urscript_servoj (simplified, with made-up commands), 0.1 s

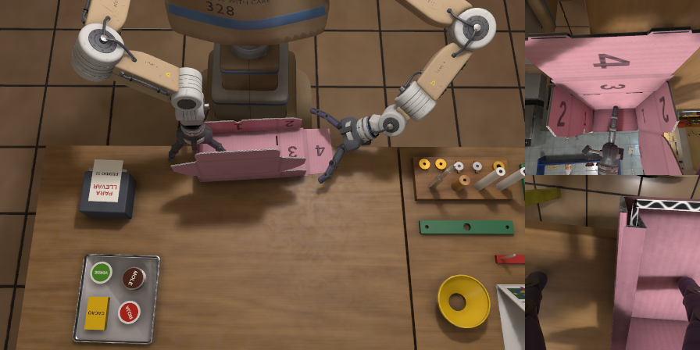R joints 105 8 -121 103 -61 -4 89, 396 -134 819, 18 -3 -98, -7 100 -4, 126, tips 0 -75 146, 0 75 146. L joints 80 61 -106 105 -26 24 -39, 368 184 843, 7 -79 -60, 100 8 0, 126, tips 0 101 126, 0 -102 129. Torso joints 456. Base. Camera 859 47 2103, -31 0 -95, -1 100 0
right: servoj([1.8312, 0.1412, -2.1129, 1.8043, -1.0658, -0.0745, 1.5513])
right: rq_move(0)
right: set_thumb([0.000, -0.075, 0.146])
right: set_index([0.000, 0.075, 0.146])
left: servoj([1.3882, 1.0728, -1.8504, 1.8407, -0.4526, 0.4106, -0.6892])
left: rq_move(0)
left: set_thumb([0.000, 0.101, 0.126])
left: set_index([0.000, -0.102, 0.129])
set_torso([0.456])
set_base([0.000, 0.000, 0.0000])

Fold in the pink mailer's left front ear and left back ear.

right: servoj([1.8134, 0.0911, -2.1302, 1.7658, -1.0891, -0.0712, 1.5632])
right: rq_move(16)
right: set_thumb([0.000, -0.074, 0.146])
right: set_index([0.000, 0.071, 0.148])
left: servoj([1.3745, 1.0473, -1.8447, 1.8418, -0.4419, 0.3857, -0.6773])
left: set_thumb([0.000, 0.101, 0.127])
left: set_index([0.000, -0.103, 0.128])
set_base([0.000, 0.000, -0.0001])
